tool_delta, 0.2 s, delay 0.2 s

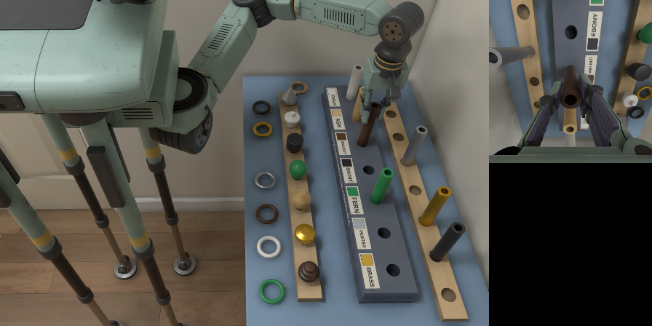R 314 740 749, 0 100 0, -100 0 -2, 26. Base. Camera 901, 0 78 62, 100 0 0

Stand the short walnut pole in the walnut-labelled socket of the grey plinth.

R500500510500500500490 B500500500
